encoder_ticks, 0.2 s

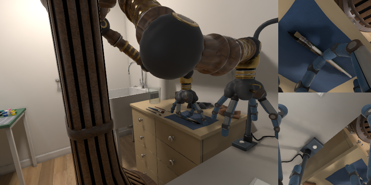R joints -64 -56 70 124 51 -95 -77, 369 -525 247, 0 0 -100, 0 100 0, 195, tips 0 -110 179, 109 0 179, 0 109 179, -110 0 179. L joints 1 51 -97 93 50 -86 93, 417 -209 166, 0 0 -100, -100 5 0, 0, tips 0 9 162, 135 0 165, 0 -10 162, -131 0 167. Torso joints 463. Base. Camera -218 -781 494, 48 86 -18, 86 -50 -7
1321,1415,2842,3462,2628,970,1171,195,0,-110,179,109,0,179,0,109,179,-110,0,179,2059,2626,946,3106,2622,1065,3103,0,0,9,162,135,0,165,0,-10,162,-131,0,167,463,0,0,2048

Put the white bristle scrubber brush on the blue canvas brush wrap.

1321,1415,2843,3463,2629,970,1171,195,0,-110,179,109,0,179,0,109,179,-110,0,179,2059,2624,940,3100,2619,1075,3103,0,0,8,160,134,0,166,0,-7,159,-130,0,168,463,0,0,2048
